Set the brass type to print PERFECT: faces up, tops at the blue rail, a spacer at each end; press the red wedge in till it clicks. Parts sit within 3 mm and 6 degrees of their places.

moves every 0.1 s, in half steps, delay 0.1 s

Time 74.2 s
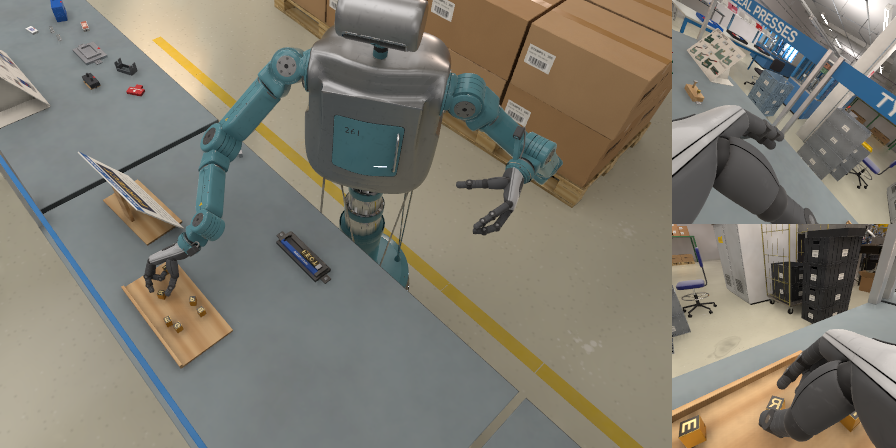C552 R389803423486574435402500521017t515524625i515569625m507543574e422762522 L578716430405525483480492598096t515512623i521394624m504394625e650756504

R500502500
hold
hold
Rt500506500i500495500
R500502500
R500504500t500506500i500495500
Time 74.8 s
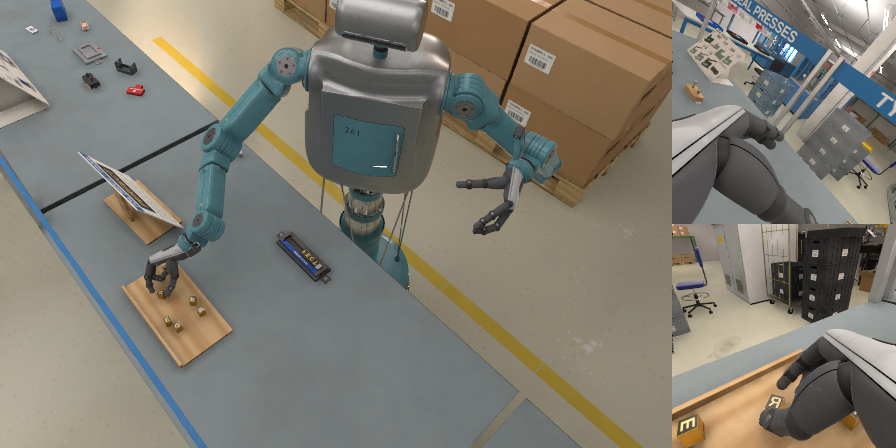C552 R389803423486574434402500521013t515527625i515567625m507543574e422762522 L578716430405525483480493598096t515512623i521394624m504394625e650756504

R500506500t500505500i500495500
Rt500505500i500495500
Rt500505500i501495500
Rt500502499i500498499
Rt500506498i501494498m500500498
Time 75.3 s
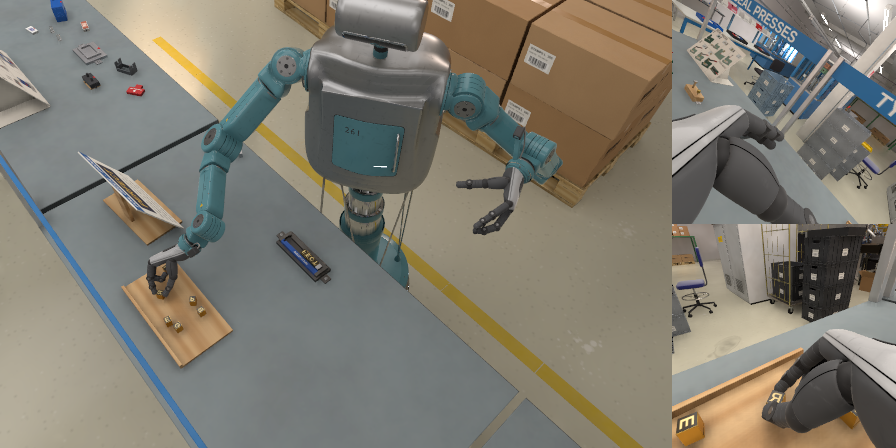C552 R389804423486574434402500521005t515532625i515562626m507543574e422763522 L578716430405525483480493598096t515512623i521394624m504394625e650756504

Rt500507497i501493497m500500497
R500492500i501493498
R500480500m500500497
R504460501m500500497e484484505
R509440503500498500500m500500497
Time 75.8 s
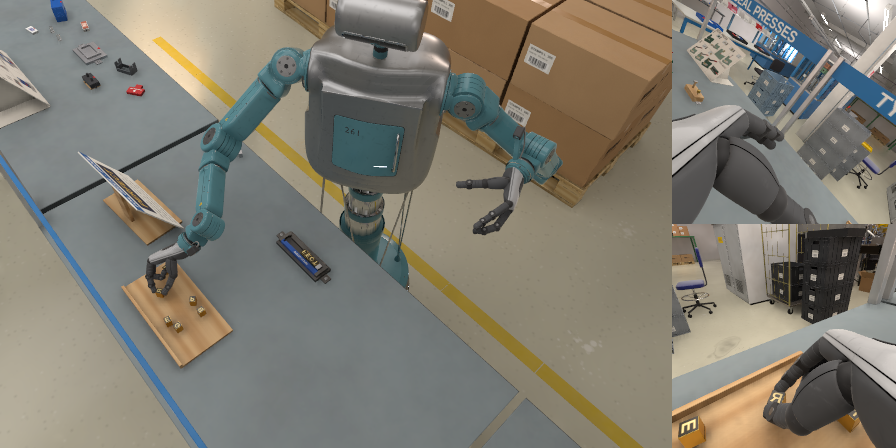C552 R389801423486574435402500521005t515533624i515561625m507544571e422762522 L578716430405525483480492598096t515512623i521394624m504394625e650756504

R529442514500492500500
R559466526500482500500t501507499m500500497
R587488537500472500500
R607496546501466498500
R620500552501462498500m500500497e482498559
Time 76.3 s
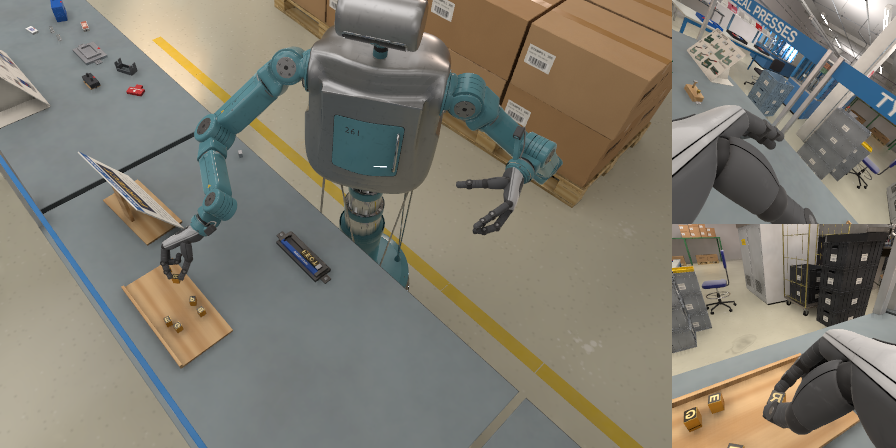C552 R403791430496574433400499506005t515533624i515561625m507544567e417760530 L578716430405524483481492598096t515512623i521394624m504394625e650756504

R624500552500462500500e485494552
R624502552500462500500e492496544
R624502552500462500500e496500537
R626502552501460498500
R627500550501460498500
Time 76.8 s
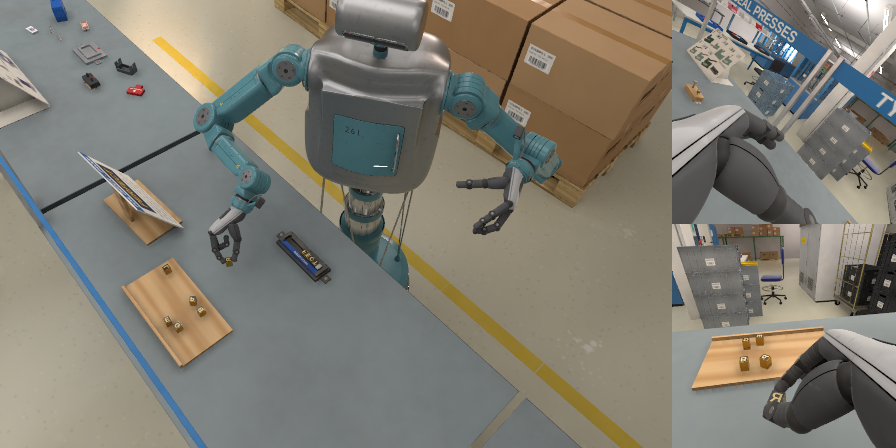C552 R437792444518574436404499472005t515533625i515561625m507544564e414760543 L578716430405524483480493598096t515512623i521394624m504394625e650756504

R625500550501460498500
R625500550500462500500e511516510
R617502547500464500500
R606502542501466498500
R582512532501474498500
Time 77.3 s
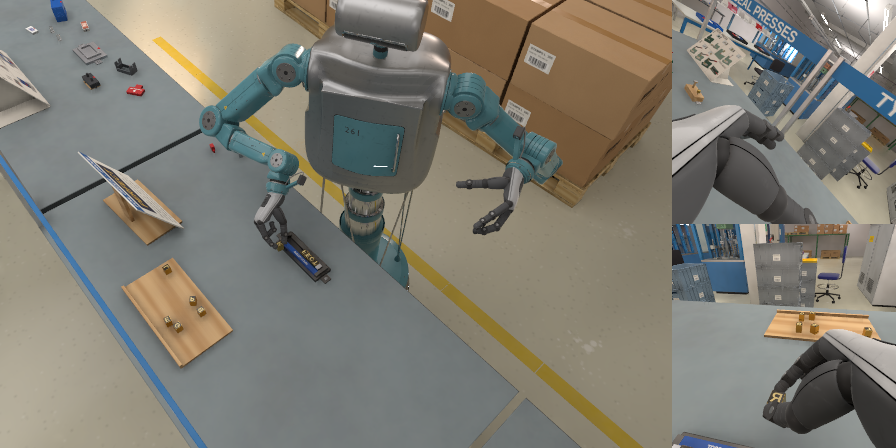C552 R469792458539575446419500441005t515533625i515561625m507544564e417764547 L578716430405525483480492598096t515512623i521394624m504394625e650756504

R551530519500484500500
R524538510500492500500
R509532505
R502520501e497498501
Re494496498
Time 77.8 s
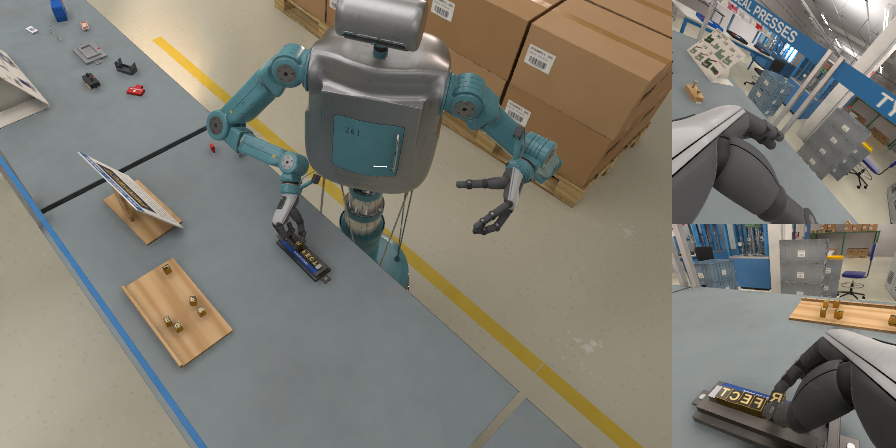C552 R480799462545574450426500433005t515533625i515561625m507544564e421768550 L578716430405525483480493598096t515512623i521394624m504394625e650756504

hold
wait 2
R502502501501500498500
R504502499501500496500
R505502497
R501502498
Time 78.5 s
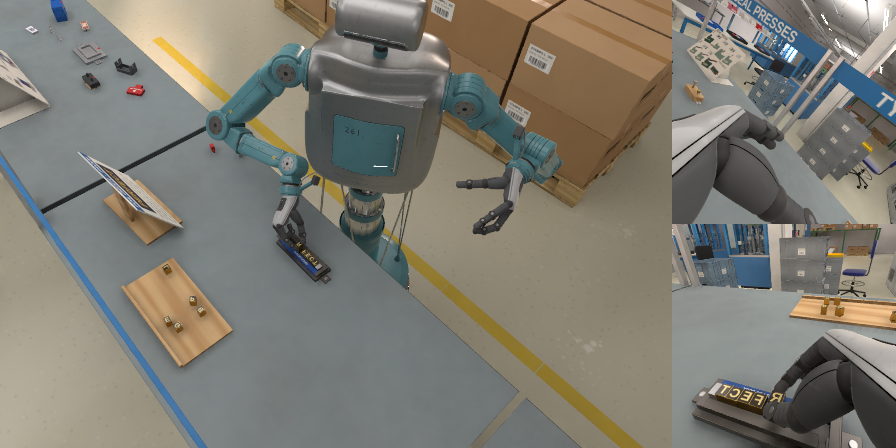C552 R480800462546574451426501433005t515533625i515561625m507544564e421768549 L578716430405525483480492598096t515512623i521394624m504394625e650756504

R501504498
R500506500
R503508499
R503510499
R503510497t502507498m500501500
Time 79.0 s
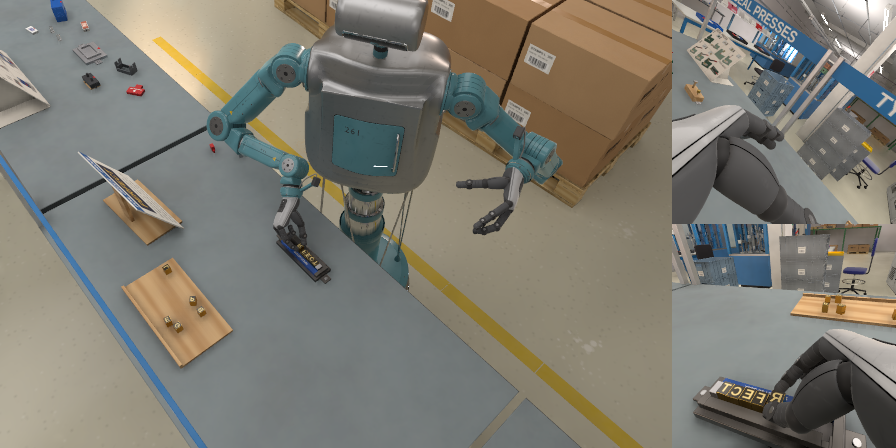C552 R480801461546574451426502433005t515533625i515561625m507544564e422769549 L578716430405525483480492598096t515512623i521394624m504394625e650756504

R501508496
R501506498
hold
R500502500
hold
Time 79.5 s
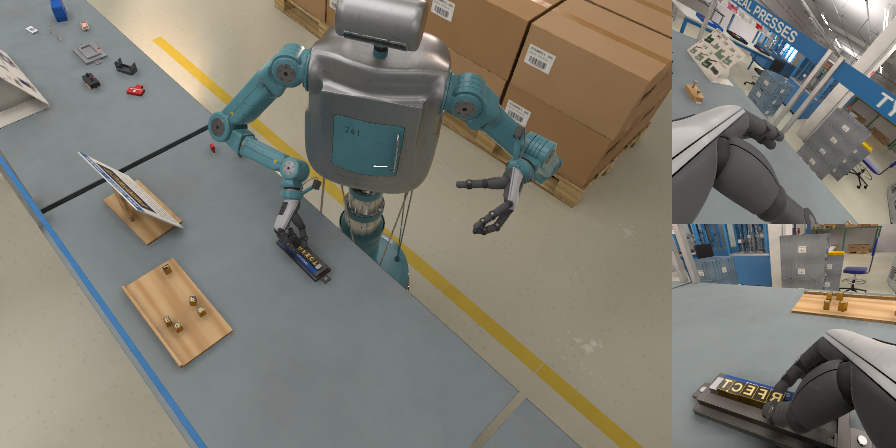C552 R481803461546574451426501433005t516533625i515562625m507545564e422769549 L578716430405525483480493598096t515512623i521394624m504394625e650756504

hold
Rt501505499i501495499
R500500500502500501500t500502500i500498500
R500500500501500503500t500499500i500501500
R501498498501500503500t500499500i500501500
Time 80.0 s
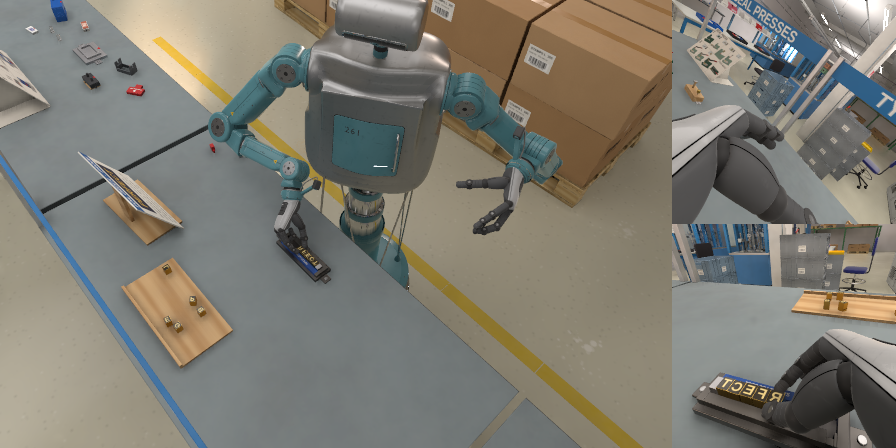C552 R481803461546574451426502433006t516532625i515562626m507545564e422770549 L578716430405525483480493598096t515512623i521394624m504394625e650756504

Rt500498500i500502500
R500496500t500498500i500503500
R499486502t500494500i500505500m500500502
R498474499497500497500m500499505
R486462491497502497500m499500504
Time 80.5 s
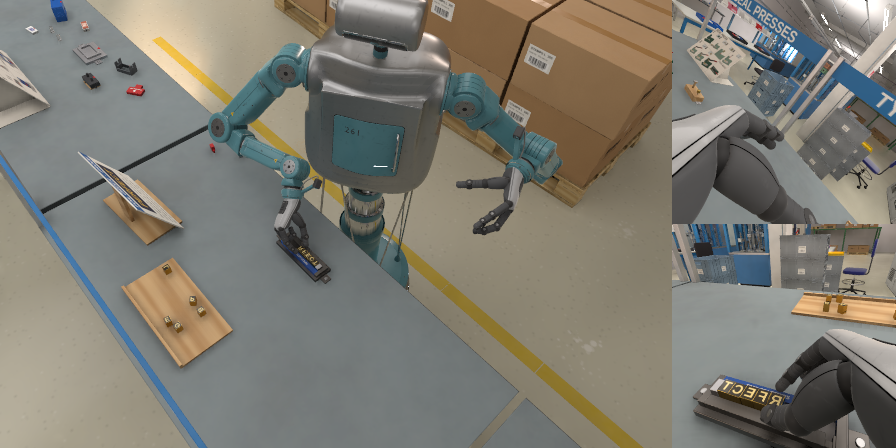C552 R481801461545575451426501433013t516528625i515566626m507545565e422770548 L578716430405525483480493598096t515512623i521394624m504394625e650756504

R470456484m499500506
R439470467502502501500m499500505e461460485
R411488450501504503500t499500500m500499504e454450487
R390498438501506503500m500499503e454446491
R382498436501506503500m500500502e463448492
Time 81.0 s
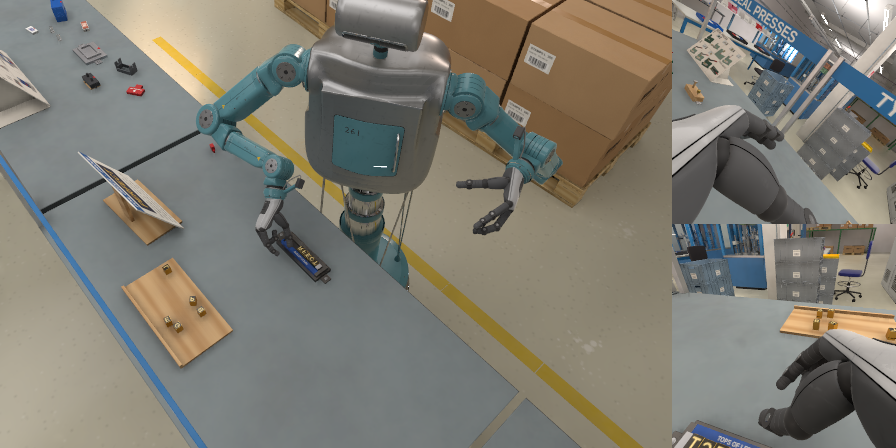C552 R466794452544575450424501435016t515525625i516568626m506544573e415762546 L578716430405524483480492598096t515512623i521394624m504394625e650756504

R380498435501506503500e470454488
R378500434501506503500
R379500432503506503500
R379500432503506503500
R380502435501508503500
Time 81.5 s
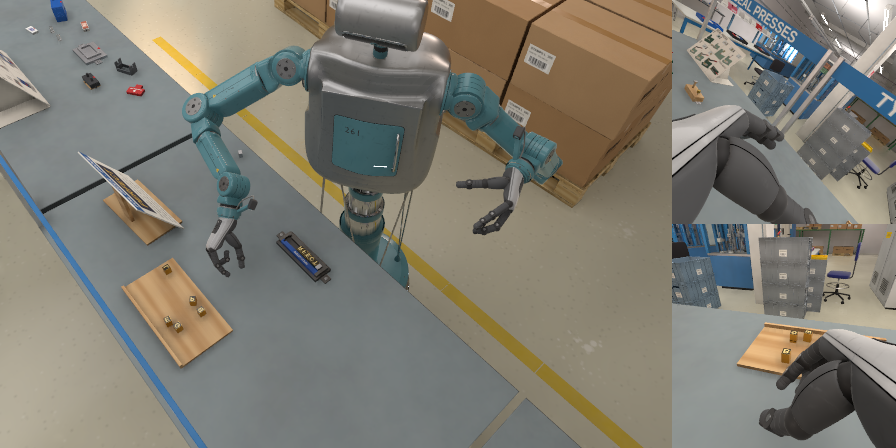C552 R434794434540577450421501439016t515525625i516568626m506544574e408751542 L578716430405525483480492598096t515512623i521394624m504394625e650756504

R380504435501508503500
R381504433501506503500
R385506434501506503500
R395506442503506503500
R411504450e516482434
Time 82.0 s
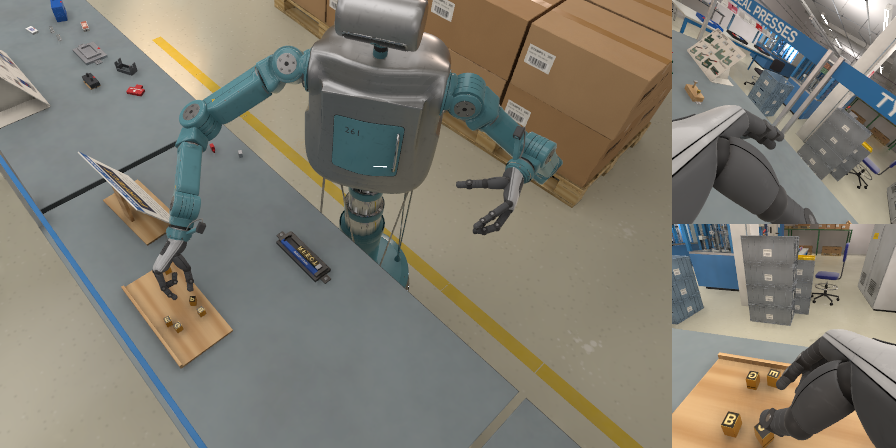C552 R402795416536578448417501444016t515525625i516568626m506544574e408748529 L578716430405525483480492598096t515512623i521394624m504394625e650756504

R442502466501504503500e513486449
R470504482
R489504494
hold
hold
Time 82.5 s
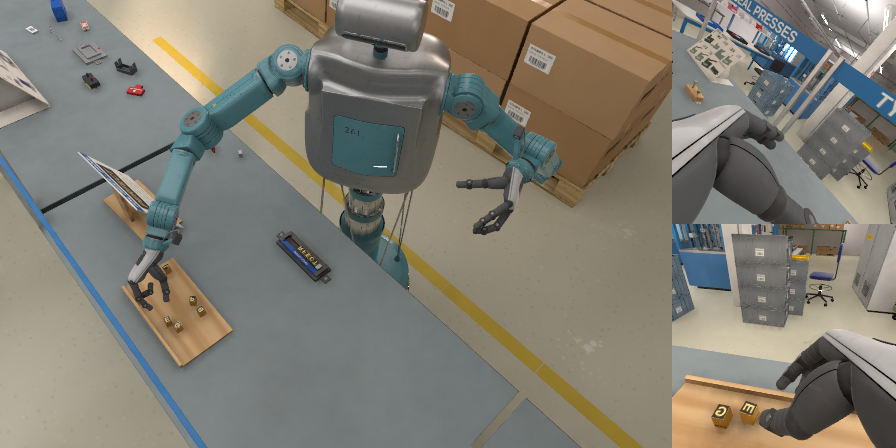C552 R391795410534578448416501445016t515525625i516568626m506544574e411745519 L578716430405525483480493598096t515512623i521394624m504394625e650756504

hold
hold
R502502501
R503504499
hold
hold
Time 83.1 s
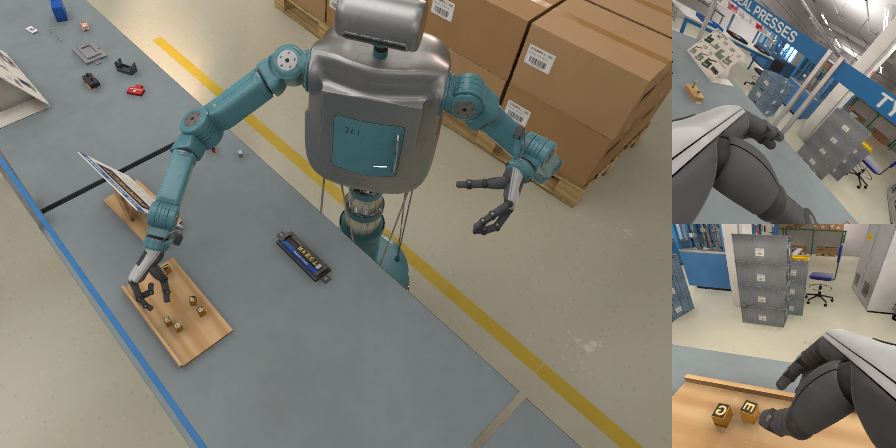C552 R392795410534579448416500445016t515525625i516568626m506544574e412745519 L578716430405525483480493598096t515512623i521394624m504394625e650756504

hold
R507502492
R513508481
R519524468
R523538463
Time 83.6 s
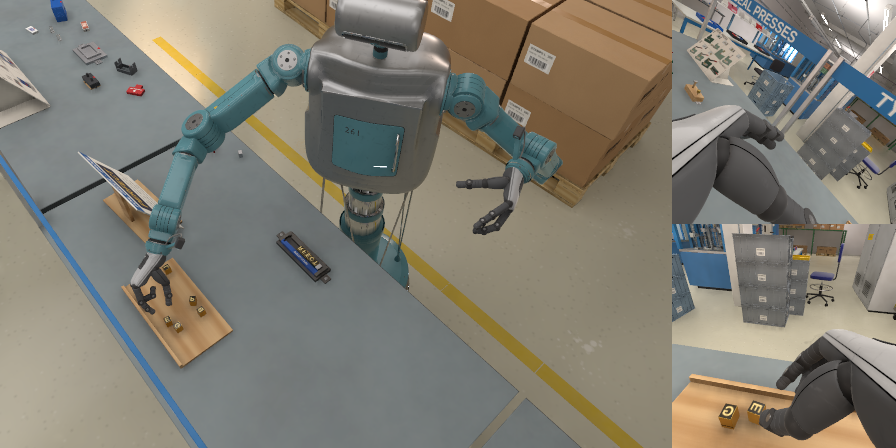C552 R393797407534579448416500445016t515525625i516568626m506544574e413746517 L578716430405525483480493598096t515512623i521394624m504394625e650756504

R517536474
R506522489499500502500
R500512500
hold
hold
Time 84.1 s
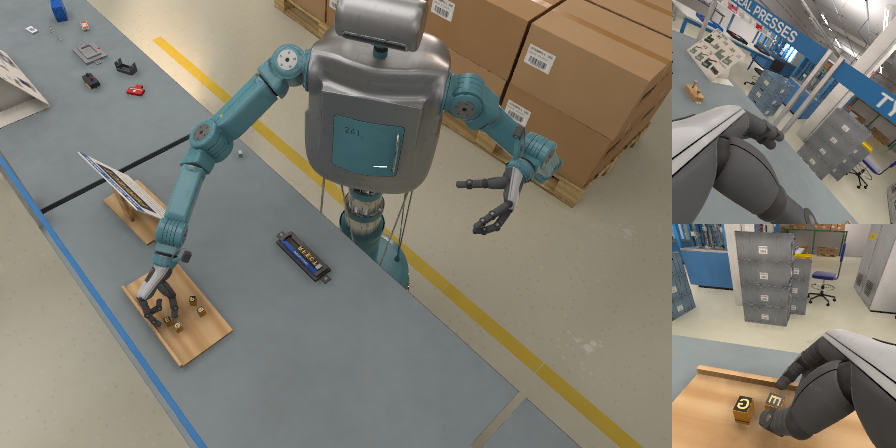C552 R396803403534579448416500445016t515525625i516568626m506544574e419748510 L578716430405525483480493598096t515512623i521394624m504394625e650756504

hold
hold
hold
R498498499
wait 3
R499502502t500507500i500494500
hold
